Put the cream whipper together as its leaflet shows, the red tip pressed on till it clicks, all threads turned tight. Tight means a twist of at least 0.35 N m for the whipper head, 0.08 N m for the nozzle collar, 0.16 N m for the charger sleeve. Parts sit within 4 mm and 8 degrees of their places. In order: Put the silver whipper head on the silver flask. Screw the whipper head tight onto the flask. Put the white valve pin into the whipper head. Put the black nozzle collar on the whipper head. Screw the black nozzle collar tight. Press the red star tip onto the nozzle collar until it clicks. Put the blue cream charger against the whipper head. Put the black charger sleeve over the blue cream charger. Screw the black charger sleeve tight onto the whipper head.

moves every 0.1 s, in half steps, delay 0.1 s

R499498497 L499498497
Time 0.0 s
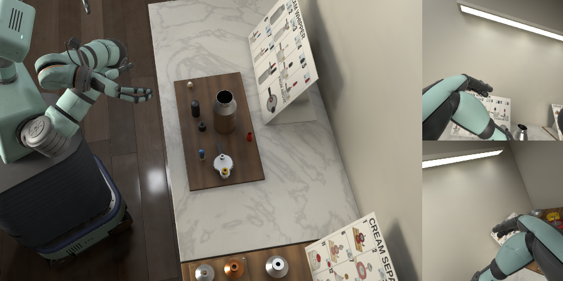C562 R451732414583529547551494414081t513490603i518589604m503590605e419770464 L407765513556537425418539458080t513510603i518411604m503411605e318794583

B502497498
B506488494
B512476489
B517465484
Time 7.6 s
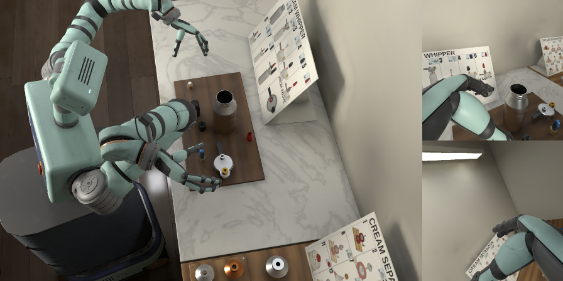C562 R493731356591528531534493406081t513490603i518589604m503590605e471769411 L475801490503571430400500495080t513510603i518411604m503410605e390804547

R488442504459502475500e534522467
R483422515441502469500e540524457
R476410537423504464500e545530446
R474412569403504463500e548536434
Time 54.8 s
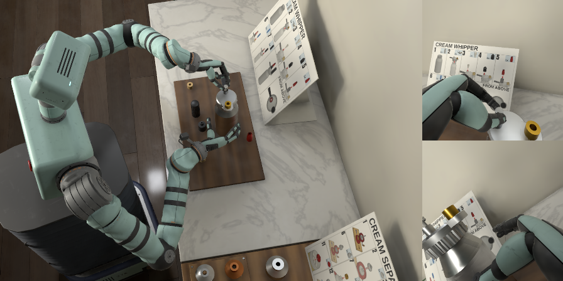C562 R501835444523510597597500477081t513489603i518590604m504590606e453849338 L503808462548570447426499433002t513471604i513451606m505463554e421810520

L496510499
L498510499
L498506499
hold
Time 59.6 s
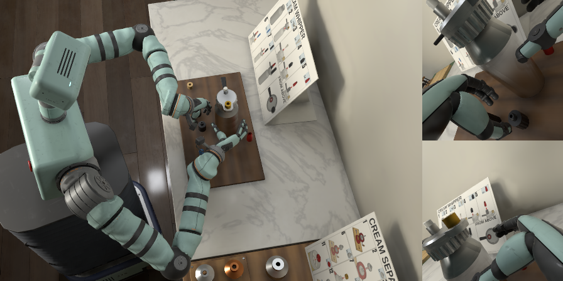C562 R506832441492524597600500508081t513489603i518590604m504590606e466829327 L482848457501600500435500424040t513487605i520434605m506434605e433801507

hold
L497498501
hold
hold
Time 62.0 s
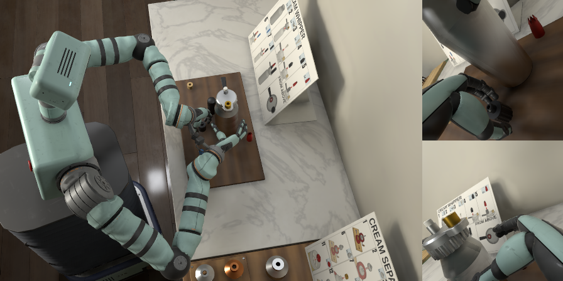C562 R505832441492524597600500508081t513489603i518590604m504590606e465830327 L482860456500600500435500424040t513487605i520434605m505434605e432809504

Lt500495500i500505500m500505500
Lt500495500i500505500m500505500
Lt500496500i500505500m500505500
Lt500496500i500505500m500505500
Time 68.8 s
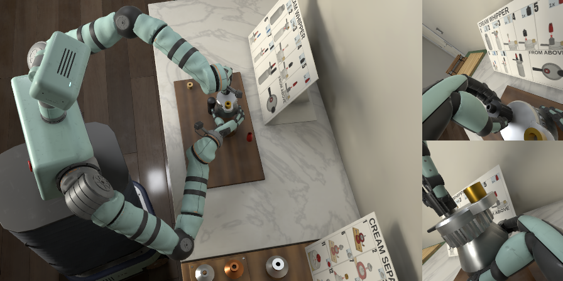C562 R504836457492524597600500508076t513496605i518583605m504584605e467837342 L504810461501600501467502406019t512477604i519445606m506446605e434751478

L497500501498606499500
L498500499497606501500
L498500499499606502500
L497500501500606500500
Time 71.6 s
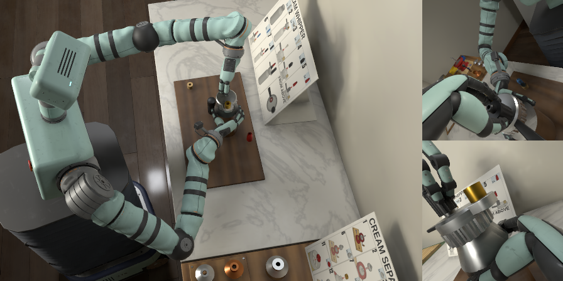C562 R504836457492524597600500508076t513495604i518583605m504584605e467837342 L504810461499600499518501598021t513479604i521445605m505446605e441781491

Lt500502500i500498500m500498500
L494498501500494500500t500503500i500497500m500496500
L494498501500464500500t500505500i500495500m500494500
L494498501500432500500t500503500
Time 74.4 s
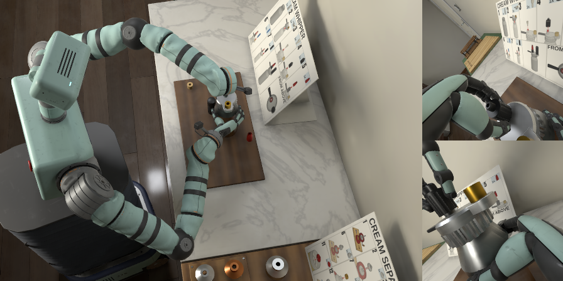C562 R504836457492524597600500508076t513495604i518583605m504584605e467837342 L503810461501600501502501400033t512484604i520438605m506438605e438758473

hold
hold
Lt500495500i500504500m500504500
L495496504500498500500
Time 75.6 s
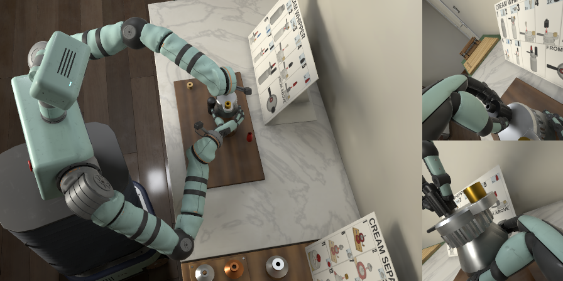C562 R504836457492524597600500508076t513495604i518583605m504583606e467837342 L504810461501600502496502400021t513478605i520444605m505444605e438758474

L496498502498608499500t500486496i499507498m500507498
L496498502497610501500
L496498502499610502500t500488497
L497498501500612500500
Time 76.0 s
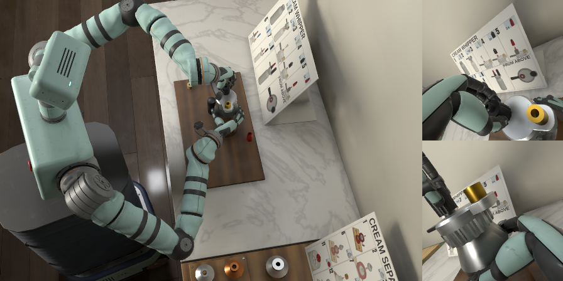C562 R504836457492524597600500508076t513495604i518583605m504583606e467837342 L503810461501600500426501433019t513476604i520444605m505444605e434760497

L497498501498612499500
L497498501497612501500
L497498501497610501500
L497498501498610499500
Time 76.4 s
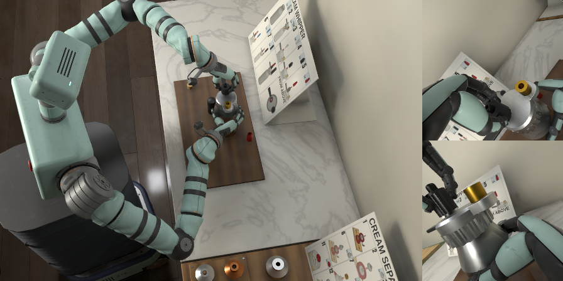C562 R504836457492524597600500508076t513495604i518583605m504583606e467837342 L503810461500600500401500511019t513477604i520445605m505444605e428774515

L499498502498610499500
L500498500497612501500
L498498499497612501500
L498496499498608499500
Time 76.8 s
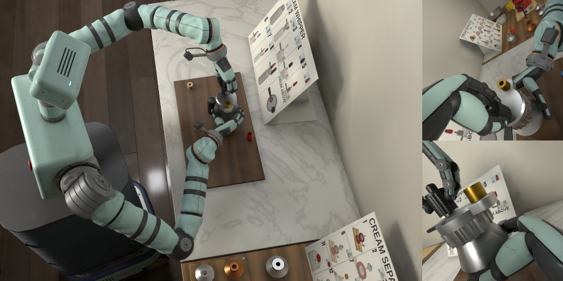C562 R504836457492524597600500508076t513495604i518583605m504583606e467837342 L503810462500600499441501581019t513477604i520445605m505445605e429786516

L498496499500598500500
L498496496500586500500
L498496496501570498500
L497496498503540499500
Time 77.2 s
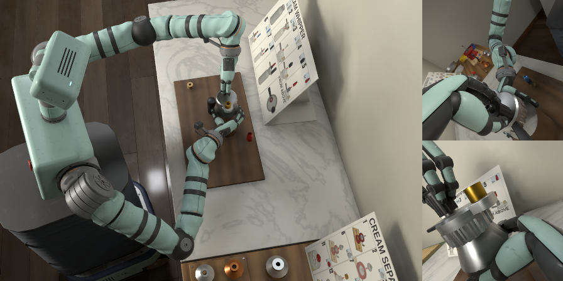C562 R504836457492524597600500508076t513495604i518583605m504583606e467837342 L504810462499600497507503600019t513477605i520445605m505445605e438784499

Lt499486496i499504499
L493498500503502499500
hold
L494496501
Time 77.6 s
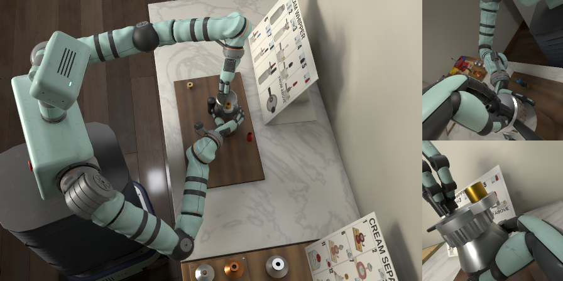C562 R504836457492524597600500508076t513495604i518583605m504583606e467837342 L504810461499600498519502598019t514477605i520445605m505445605e441781491

Lt499491498i500503500m500504499
L496496499t500498500i500501500m500501500e504504486
L494496501t500501500i500499500m500499500e504506486
Lt500501500m500499500
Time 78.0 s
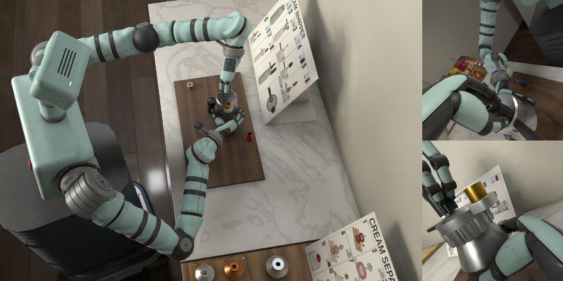C562 R504836457492524597600500508076t513495604i518583605m504583606e467837342 L504810461499600498519502598021t514478605i520445605m505445606e441782490

L494498501t500501500i500498500m500498500
Lt499502500i500497500m500497500
L494498501502490501500t499505500i500494500m500494500
L494498501502458501500t499505499i500496500
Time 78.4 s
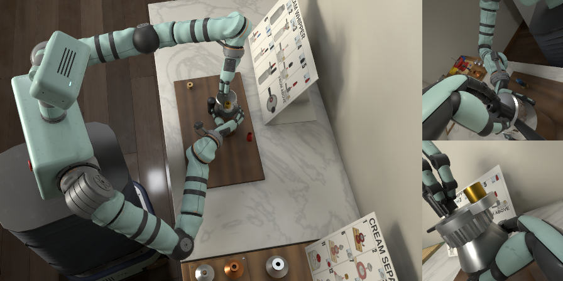C562 R504836457492524597600500508076t513495604i518583605m504583606e467837342 L504810461499600498517502598026t514481605i520442605m505442606e441782490

L494498501500430500500t499503500
L493498503498414499500t499500500i500499500
L493496503498400499500e457536580
L494498501498392499500
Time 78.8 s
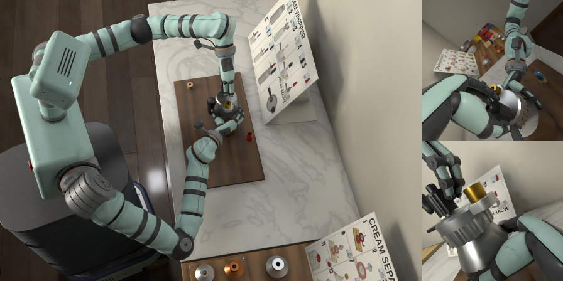C562 R504836457492524597600500508076t513495604i518583605m504583606e467837342 L503810462499600499464500593033t513484605i520438605m505438606e435790506

L496498499499390497500
L497498498498390499500
L497496498498390499500
L497496498500390500500e512452482
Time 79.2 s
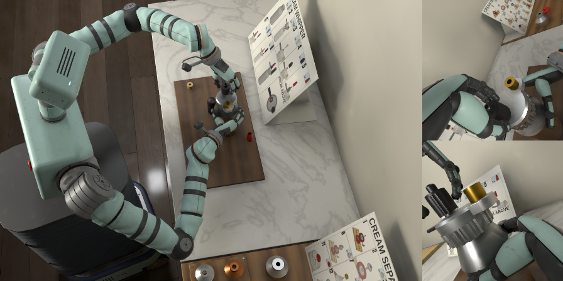C562 R504836457492524597600500508076t513495604i518583605m504583606e467837342 L503810462500600499407501536033t513484605i520438605m505438606e428788517

L497496498500390500500
L498496499501388498500
L498496499501388498500
L498494499501390498500e529422404
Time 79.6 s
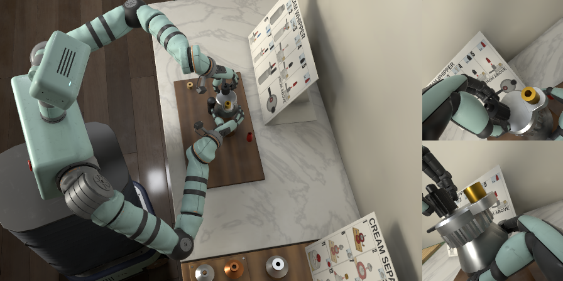C562 R504836457492524597600500508076t513495604i518583605m504583606e467837342 L503811461501600499411501455033t513484605i520438605m505438606e432776510

L498494499502390501500
L498494499502388501500
L497496498502388501500e520470363
L497492498500414500500e510482387
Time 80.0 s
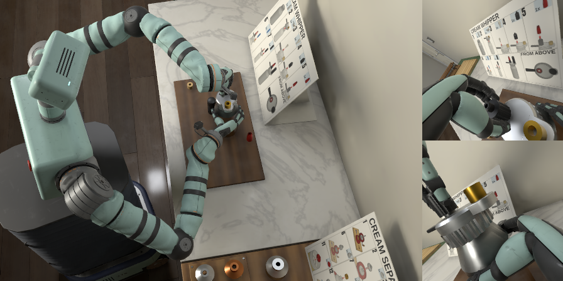C562 R504836457492524597600500508076t513495604i518583605m504583606e467837342 L503811461501600501474501403033t513484605i520438605m505438606e437761488

L498490499501460498500e506496437
Rt498515501i499489501
L494496501
L496498499500500500500
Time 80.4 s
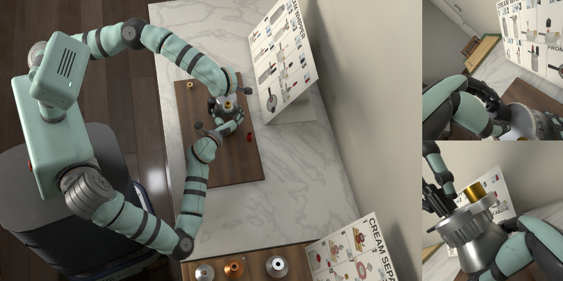C562 R504836457492524597600500508075t513495604i518583605m504583606e467837342 L503810461501600502502502400033t513484605i520438605m505438606e438758473

hold
hold
L496496502t500493500i500505500m500506500
hold
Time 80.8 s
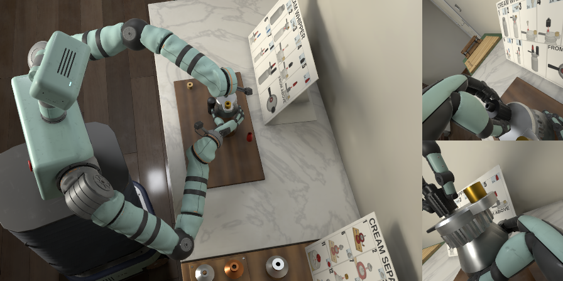C562 R504836457492524597600500508075t513495604i518583605m504583606e467837342 L503810461501600502502502400032t513483605i520438605m505438606e438758473

Lt500493500i500505500m500506500
Lt500494500i500505500m500506500
Lt500500499i500505500m500501500
Lt500495498i500502499m500503498
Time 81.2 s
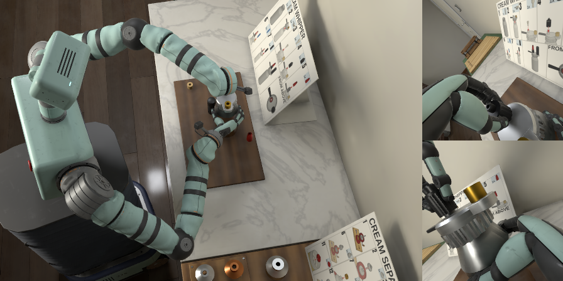C562 R504836457492524597600500508075t513495604i518583605m504583606e467837342 L503810461501600502502502400021t513477605i520444606m505444606e438758473

Lt501490497i499503499m500505498
L496498502500508500500t501484496i499505498m500507497
L496498502499546502500
L496498502499586502500t501486496i499506498m500507497
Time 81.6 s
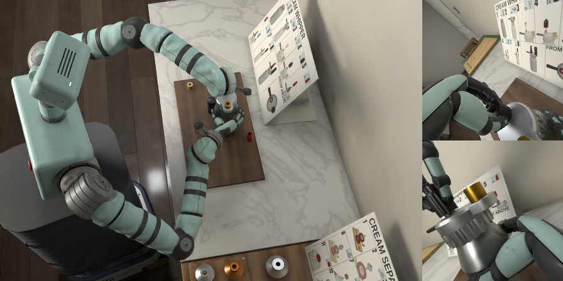C562 R504836457492524597600500508075t513495604i518583605m504583606e467837342 L503810461501600502495502400019t513476604i520444605m505444605e438758474

L495498504498606499500
Rt500515502 L496498502498612499500
L496498502498612499500
L497498501497610501500
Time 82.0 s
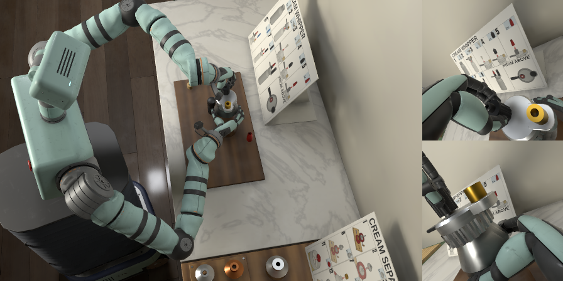C562 R504836457492524597600500508075t513495604i518583605m504583606e467837342 L503810461501600501425501434019t513476604i520444605m506444605e434760497

L497498501497610501500
L497498501498612499500
L499498502498612499500
L499498502498612499500
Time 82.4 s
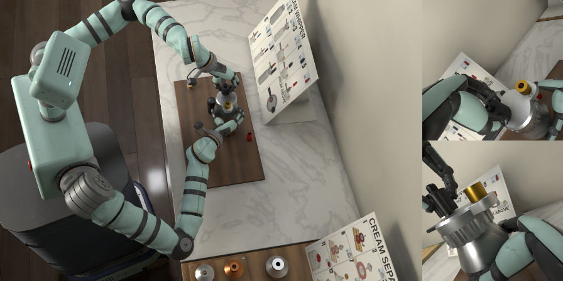C562 R504836457492524597600500508075t513495604i518583605m504583606e467837342 L503810461501600500401501511019t513475604i520444605m506444605e428774516

L499498502498610499500
L498498499498610499500
L498498499498610499500
L498496499500608500500
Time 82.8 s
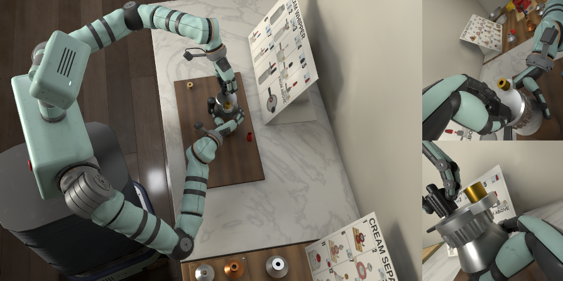C562 R504836457492524597600500508075t513495604i518583605m504583606e467837342 L503810462500600498441501581019t513476604i520444605m506444605e428786517

L498496496500600500500
L498496496500590500500
L497496498500570500500
L495496497503538499500
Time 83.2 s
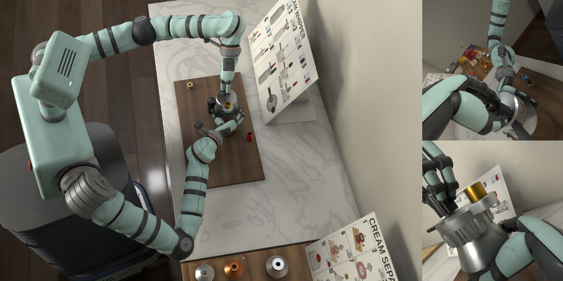C562 R504836457492524597600500508075t513495604i518583605m504583606e467837342 L504810462499600497508503600019t514476604i520444605m506444605e438784499

Lt499487496
hold
hold
Rt500520502i500486502m499494500 L494496501t499492498i500503499m500504499e503506488
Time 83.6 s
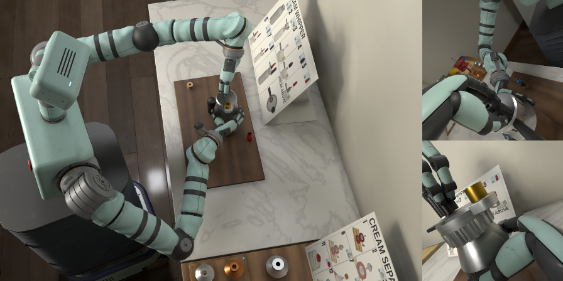C562 R504836457492524597600500508075t513495604i518583605m504583606e467837342 L504810461499600498518502598019t514476604i520444605m506444605e440781491

Rt501533500i499478501m499489500 L494496501t500498500i500501500m500501500
Rt502542497i499472500m500486500 Lt500501500i500499500m500499500
Lt500501500i500498500m500498500
Ri499471499 Lt500501500i500497500m500497500
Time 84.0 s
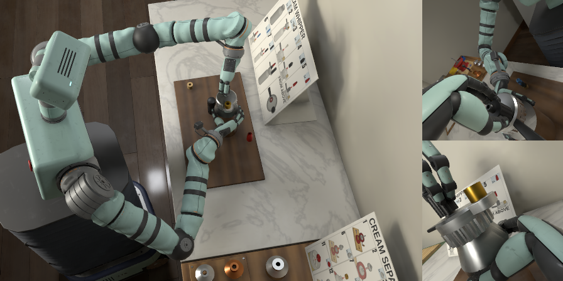C562 R504836457492524597600500508074t513496605i518583605m504583606e467837342 L504810462499600498518502598022t514478605i520444605m506443605e441782490

Rt502541496i499471500m500485500 L494498501500494500500t500502500i500497500m500497500
L494498501500464500500t500505500i500496501m500496500
L494498501500432500500t499505499i500497500e471552584
L493498503500414500500i500498500
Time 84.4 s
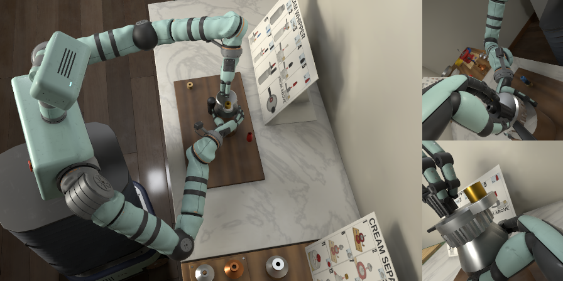C562 R504836457492524597600500508074t513497604i518582605m504583606e467837342 L504810461499600499500501600029t514482605i520440605m506440605e439785496

L493498503500400500500t499501500
L494500501498392499500
L496498499498388499500
L497498498498388499500e480478530
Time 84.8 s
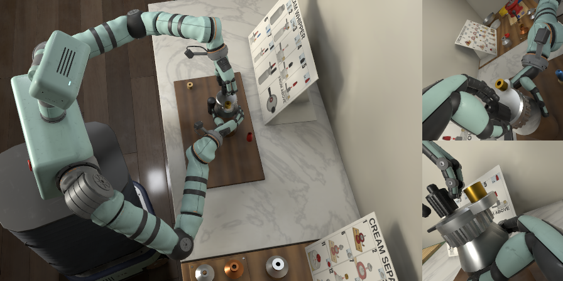C562 R504836457492524597600500508074t513497604i518583605m504583606e467837342 L503811462500600499431501572033t513484605i520438605m506438605e430792514

L497496498498390499500
L497496498498390499500
L497496498501390498500
L498496499501390498500
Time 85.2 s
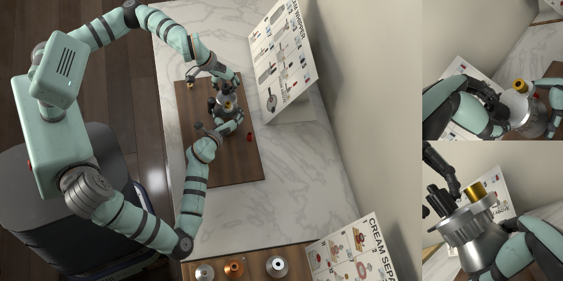C562 R504836457492524597600500508074t513497604i518583605m504583606e467837342 L503811461501600498400501497032t513484605i520438605m506438605e428783516

L499496497500390500500
L499496497502390501500e532424404
L498494499503388499500
L497492501503388499500
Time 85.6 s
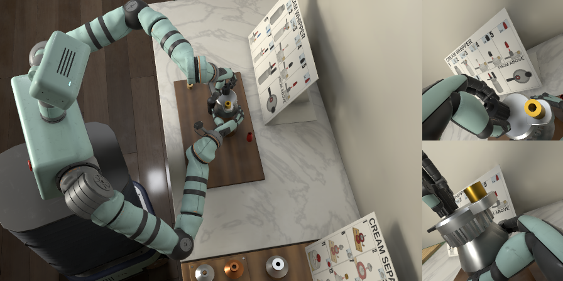C562 R504836457492524597600500508074t513497604i518583605m504583606e467837342 L503811461501600500435501424032t513484605i520438605m506438605e435768501

L497496501502388501500
L498494499502410501500e511482378
L498490496500456500500
L497492498501488498500
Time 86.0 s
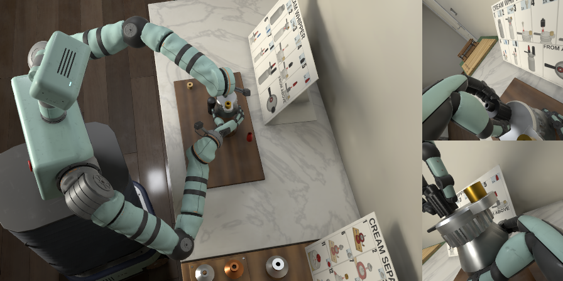C562 R504836457492524597600500508074t513497604i518583605m504583606e467837342 L504811461501600502500502400032t513484605i520438605m506438605e438759476

hold
L496498502
Lt500494500i500504500m500505500
L496496502
